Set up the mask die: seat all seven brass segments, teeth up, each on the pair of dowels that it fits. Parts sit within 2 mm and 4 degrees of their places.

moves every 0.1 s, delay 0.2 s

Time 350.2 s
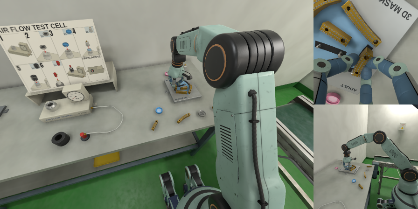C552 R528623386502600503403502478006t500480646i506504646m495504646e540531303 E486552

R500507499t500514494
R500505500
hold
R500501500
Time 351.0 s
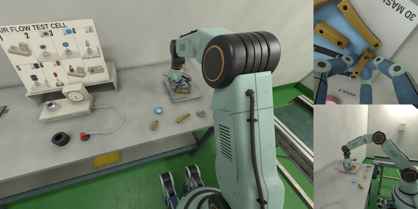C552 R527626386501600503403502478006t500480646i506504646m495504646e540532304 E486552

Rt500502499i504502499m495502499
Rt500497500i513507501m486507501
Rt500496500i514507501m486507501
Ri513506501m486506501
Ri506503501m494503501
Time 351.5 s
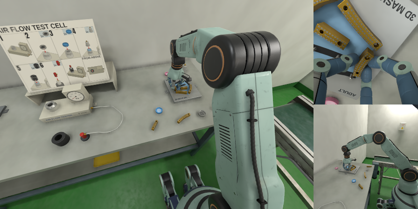C552 R528626386502600503403502478018t500478646i512508646m487508646e540532304 E486552

Rm498501500
hold
R500499500i499500500
hold
R501500500
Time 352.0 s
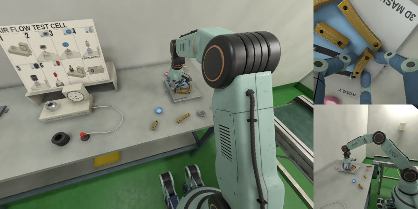C552 R528626386502600503403502478032t500476646i521512647m479512646e540532304 E486552

R501500500
hold
R500497500t500495500i505502500m496503500
R500489500
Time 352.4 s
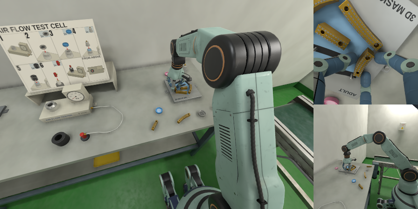C552 R528626386501600503403502478032t500476646i520512647m479512646e540532304 E486552

R502480499501499500500i504502500
R511471491506497501500
R522466482512496502500
R534475472520495501500
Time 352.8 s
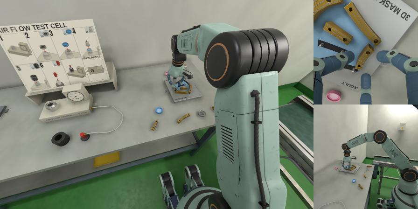C552 R529620385501600505403502476041t500471646i525514647m476515646e540530302 E486552

R544487464525494500500
R548495459523494497500
R549500460517494495500
R547502463504494493500
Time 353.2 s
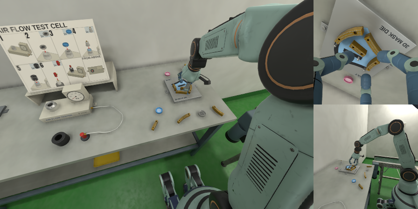C552 R547610371500592539405512470042t500471646i525514647m475515646e547510271 E486552

R547501464492495493500
R547501466481494495500
R547505467474494498500
R542515472473495501500
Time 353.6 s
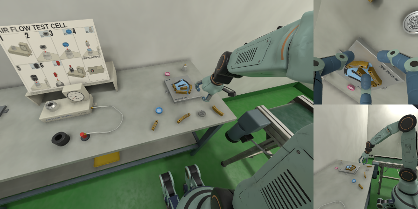C552 R568610354504594533410517460042t500471646i525514647m475515646e548507261 E486552

R535525477477496502500
R522527485485497502500
R510524492493498501500
R504514497
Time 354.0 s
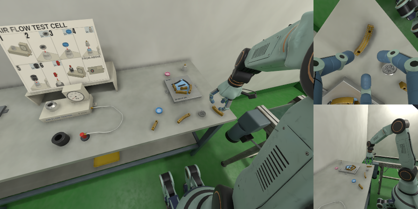C552 R582618343500600504413502452042t500471646i525514647m475515646e552510271 E486552

R501505499
hold
hold
R499504500500497500500
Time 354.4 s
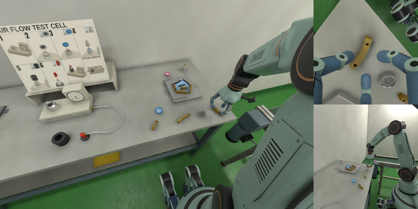C552 R584623342499600500413500450042t500471646i525514647m475515646e555512276 E486552

R499509500500496500500
R500512500500497500500
R500514500t500504500i496497500m504497500
R500512500
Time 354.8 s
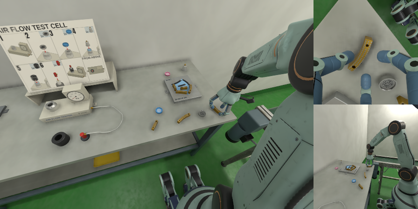C552 R584626342500600500415500447042t500471646i525514647m475515646e555513277 E486552

R500509500t500504500i496498500
R500505500i496498499m503498499
Rt500507498i491495496m509495497
Rt500502500i496498499m503498499
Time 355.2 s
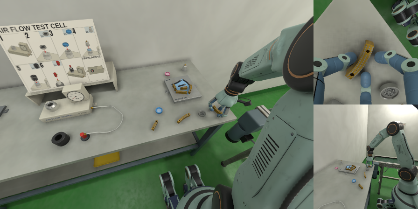C552 R584631342500600500416500446033t500475646i521512647m479512646e556514280 E486552

Rt500499501i502502501m498501501
Ri505503502
Rt500504500i498499501m502499501
Rt500505500i497498501m503498501
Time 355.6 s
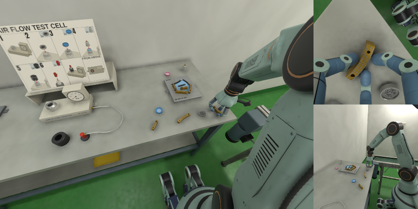C552 R584631342500600500416500446027t500477646i518510646m482510646e556514280 E486552

Rt500505500i496498500m504498500
Rt500499500i496497500m504498500
Ri496497500m505497500
Ri496497500
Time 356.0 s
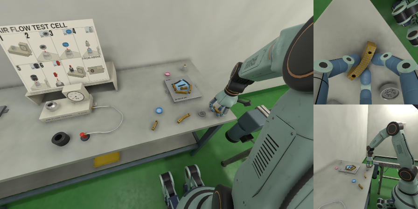C552 R584631342500600500416500446021t500482647i516509647m484509647e556514280 E486552

Ri495497500m505497500
Ri495497500m505497500
Ri495497500m505497500
Ri495497499m505497499
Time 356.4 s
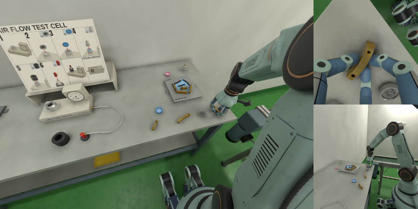C552 R584631342500600500416500446015t500479647i511506647m489506647e556514280 E486552

Rt500501500i498499499m502499499
Rt500507497i493496495m507496495
Rt500512494i487492491m512492491
Rt500515493i484490489m516490489
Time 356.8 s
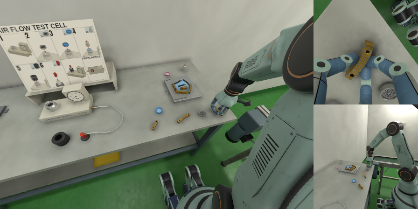C552 R584631342500600500416500446010t500479647i507504647m493505647e556514280 E486552

R500499500500501500500i485490490m516491489
R500491500500503500500
R499482501500508500500i485491489
R497475506500519499500
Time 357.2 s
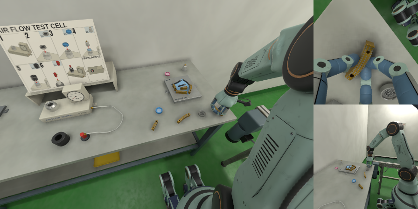C552 R584629342500600500414500448006t500481646i506504646m494504645e556514279 E486552

R494471513500529499500i484491489
R489473520500535500500t500513494
R487478525500538500500
R486486527500539500500
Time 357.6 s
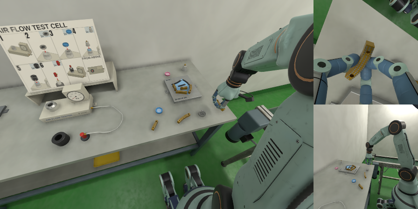C552 R581618347500600500401500486006t500481646i505504646m494504645e554512276 E486552

R485491528500540500500
R485496528500540500500
R485498528500541500500
R485500528501540500500
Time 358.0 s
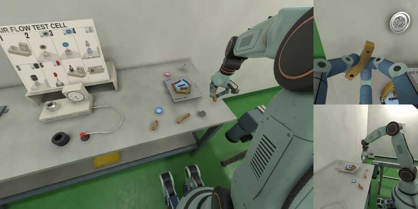C552 R576613358500600500407500537006t500481646i505504645m494504645e554514281 E486552

R486500527501539500500
R486500527500540500500
R486500527500541500500
R486500527501541500500
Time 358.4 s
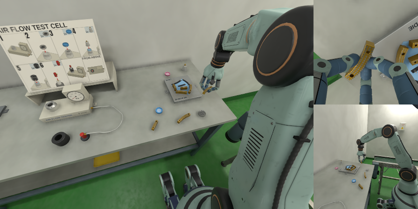C552 R569613370500600500445500584006t500481646i505504645m494504645e554519289 E486552

R485500527501540500500
R485500528501540500500
R485500529501540500500
R485500530500540500500
